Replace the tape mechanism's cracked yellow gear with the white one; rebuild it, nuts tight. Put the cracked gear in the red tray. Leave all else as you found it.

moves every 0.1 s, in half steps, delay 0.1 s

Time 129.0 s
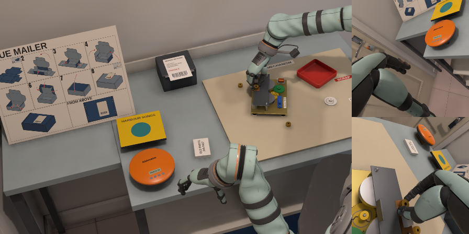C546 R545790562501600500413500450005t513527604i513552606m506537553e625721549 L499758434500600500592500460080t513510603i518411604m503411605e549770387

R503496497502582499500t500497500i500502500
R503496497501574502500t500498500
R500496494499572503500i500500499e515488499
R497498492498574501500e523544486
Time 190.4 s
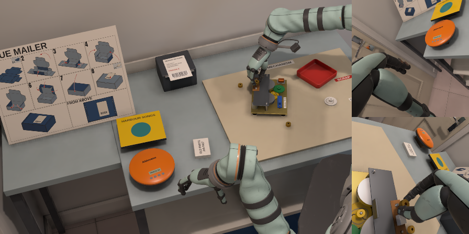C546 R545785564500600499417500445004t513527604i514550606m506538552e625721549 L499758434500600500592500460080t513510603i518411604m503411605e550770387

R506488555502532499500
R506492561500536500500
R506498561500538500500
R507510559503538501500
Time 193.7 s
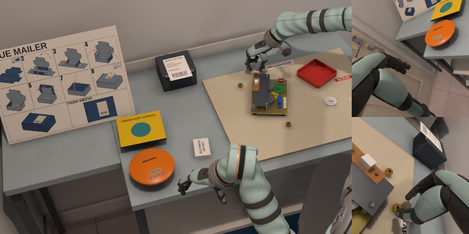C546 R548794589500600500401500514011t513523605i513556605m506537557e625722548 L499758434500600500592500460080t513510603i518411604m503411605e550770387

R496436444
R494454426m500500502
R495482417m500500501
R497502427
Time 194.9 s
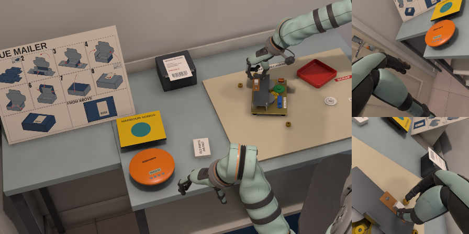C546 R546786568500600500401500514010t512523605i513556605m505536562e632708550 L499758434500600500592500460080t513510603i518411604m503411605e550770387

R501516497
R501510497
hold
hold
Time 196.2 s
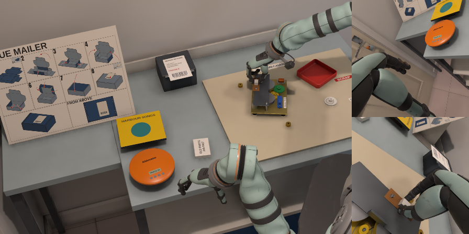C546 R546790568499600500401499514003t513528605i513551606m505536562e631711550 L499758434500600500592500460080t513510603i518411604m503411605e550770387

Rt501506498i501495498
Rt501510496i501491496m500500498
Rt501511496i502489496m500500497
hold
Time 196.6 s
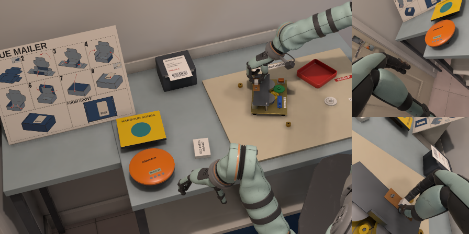C546 R546790568499600500401499514001t513530604i513549605m505536561e631711550 L499758434500600500592500460080t513510603i518411604m503411605e550770387

Rt501511497m500500497
R501492497
R501488497m500500497
R501482497
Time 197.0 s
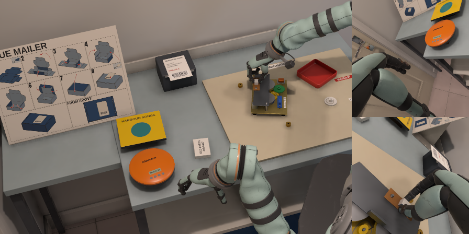C546 R546789568499600500401499514001t513530604i514549605m505537558e631711550 L499758434500600500592500460080t513510603i518411604m503411605e550770387

R501480497
R501486497m500500498
R499492498
hold
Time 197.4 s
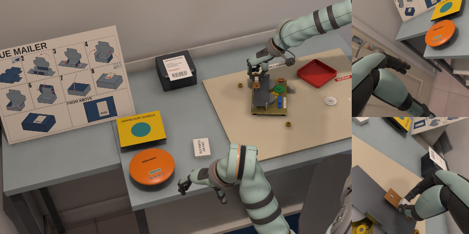C546 R546787568499600500401499514001t513530605i514549605m505537556e632709550 L499758434500600500592500460080t513510603i518411604m503411605e550770387

Rm500500498
R500496494
R495488485
R489478472m500501499
R478478446
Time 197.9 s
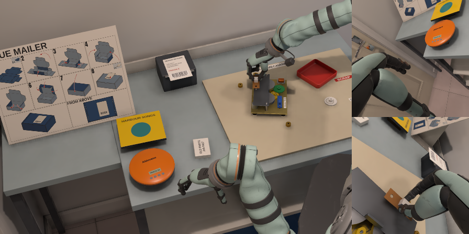C546 R545786567499600500401499514001t513530605i514549605m505537553e632709550 L499758434500600500592500460080t513510603i518411604m503411605e550770387

R466486425500502500500
R459494410
R456500405500502500500
R457520409
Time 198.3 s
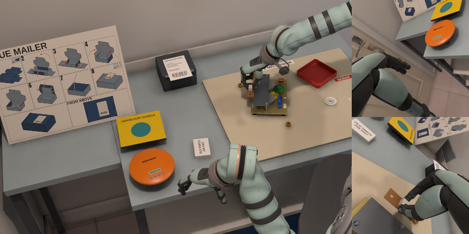C546 R538784552500600500401500514001t513530605i514549605m505538553e629712550 L499758434500600500592500460080t513510603i518411604m503411605e550770387

R464540419498502501500
R475552443
R487554468500502500500
R497544486
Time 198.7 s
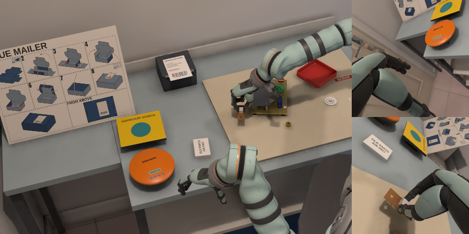C546 R530792536500600500401500516001t513530605i514549605m505538553e623727547 L499758434500600500592500460080t513510603i518411604m503411605e550770387

R500530494
R501518497
R501510497
R501504497
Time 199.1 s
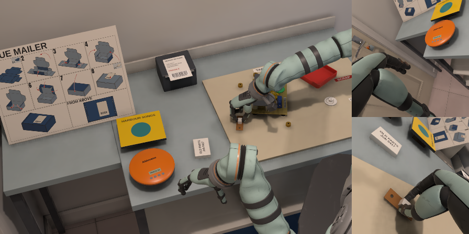C546 R530800534500600500401500517001t513530605i514549605m505538553e621733544 L499758434500600500592500460080t513510603i518411604m503411605e550770387

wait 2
Rt501505498i500495498
Rt501500500i500499500
Rt500499500i500501500
Rt500498500i500502500
Rt500498500i500502500
Rt500497500i500503500
Rt500496500i500504500
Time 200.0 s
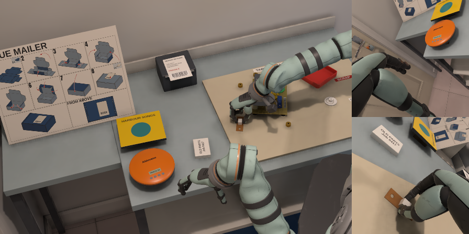C546 R530801534500600500401500517005t513527605i513552605m505538553e621733544 L499758434500600500592500460080t513510603i518411604m503411605e550770387

Ri500502500m500500502
Ri499501500m500499506
Rm500499507
R501492497
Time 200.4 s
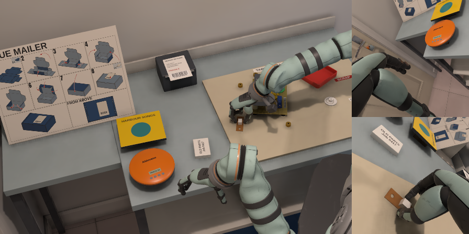C546 R530801534500600500401500517010t512524605i513555605m505537555e621733544 L499758434500600500592500460080t513510603i518411604m503411605e550770387

R501486497m500500504
R501478497m500500502
R499470498m500500502
R499458498
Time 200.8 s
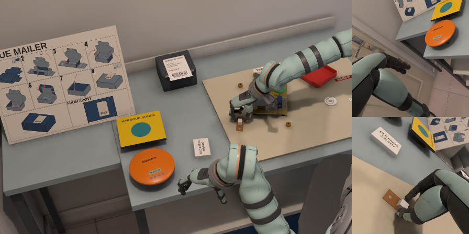C546 R530799534500600500401500516009t512524605i512555605m505536561e622732545 L499758434500600500592500460080t513510603i518411604m503411605e550770387

R501446497
R503444495m500500501
R501452497
R499466498
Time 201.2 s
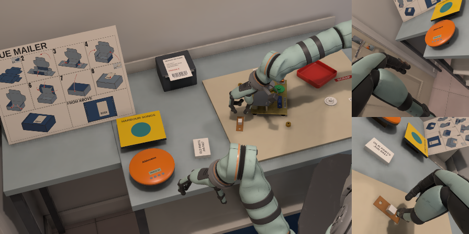C546 R530789534500600500401500517009t512524605i512555605m505536562e622726547 L499758434500600500592500460080t513510603i518411604m503411605e550770387

R501484497
hold
hold
Ri500501500
Rt500496501i500505501m500500504
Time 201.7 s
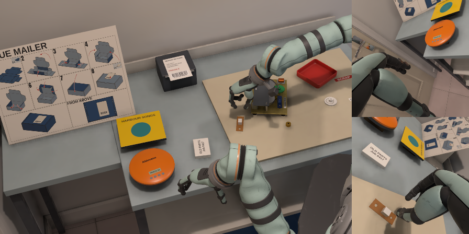C546 R530785534500600500401500517009t512524605i513555605m505536562e622723548 L499758434500600500592500460080t513510603i518411604m503411605e550770387

Rt500486502i501516502m499504518
Rt500475501i501526501m498522536
Rt500471498i503526498m498541537
Rt500478497i505519497m499549524
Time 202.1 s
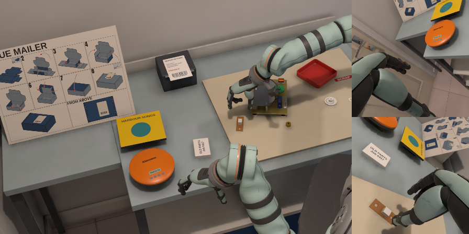C546 R530785534500600500401500517042t512506607i513576607m504545590e622723548 L499758434500600500592500460080t513510603i518411604m503411605e550770387

Rm500532508
Rm500518500
hold
Rm500504500
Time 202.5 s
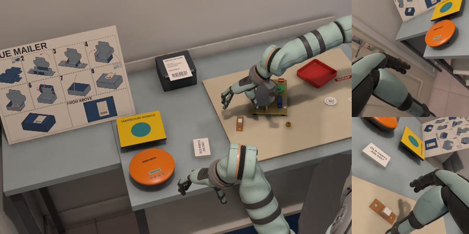C546 R530785534500600500401500516081t512490603i518587605m503587605e622723548 L499758434500600500592500460080t513510603i518411604m503411605e550770387

hold
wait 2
Re504516494
Re511546482
R499496498e515566470
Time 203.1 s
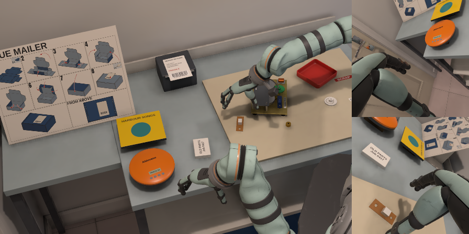C546 R530785534500600500401500516081t512490603i518588605m503590605e623725548 L499758434500600500592500460080t513510603i518411604m503411605e550770387

Re513572462
Re509574457
Re504568456
R501498497
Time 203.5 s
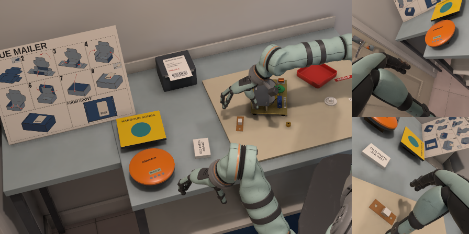C546 R530785534500600499401500516081t512490603i518588605m503590605e626740540 L499758434500600500592500460080t513510603i518411604m503411605e550770387

Re501514489
hold
hold
hold
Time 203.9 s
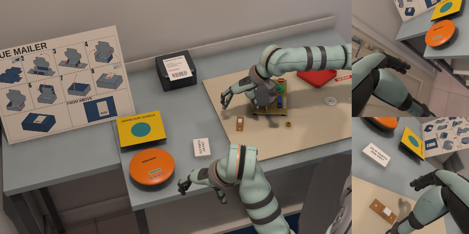C546 R530785534500600500401500516081t512490603i518588605m503590605e626745536 L499758434500600500592500460080t513510603i518411604m503411605e550770387

R513490508501500504500t500509501i500495501m500495500
R527486523502500506500t500515501i500489500m500489500
R544488538503498509500t500515501i500489500m500488500
R557490551503498514500t500512500i500493499m500488500
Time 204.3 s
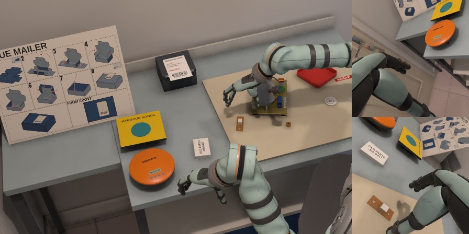C546 R532784537498600500401498516074t512497604i518582606m503585605e630743537 L499758434500600500592500460080t513510603i518411604m503411605e550770387

R566492558503498516500t500512500i500493499m500488500
R567496562503498516500t500513500i500489500m500488500e575468490
R567502562503498516500t500513500i500488500m500488500e565470487
R561506557503498514500t500511500i500488500m500488500e553470489
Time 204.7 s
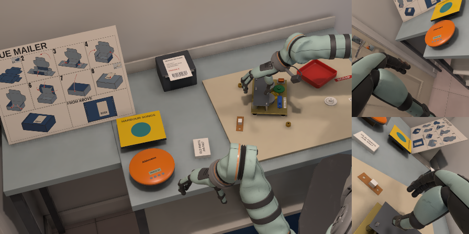C546 R545783550486599502402486514045t512512605i518570605m503570605e646736536 L499758434500600500592500460080t513510603i518411604m503411605e550770387

R546510542501498510500t500510500i500488500m500488500
R527514523502500506500t501500500i500498500m500499500
R511510509t501505498i500496499m500498499
R504502501501500502500t500503500i500496500m500496500
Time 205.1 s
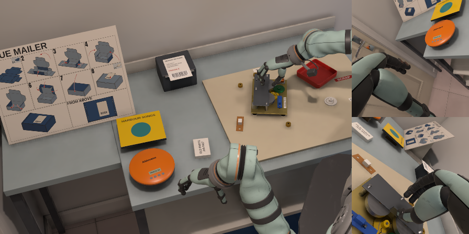C546 R555785560478598503403478513021t512523605i518557606m503557605e654732534 L499758434500600500592500460080t513510603i518411604m503411605e549770387

R501498497t500502500i500497500m500497500
Rt500504499i500496499m500498499
R501498497t500501500i500498500m500497500
R501506497t500502500i500498500m500498500
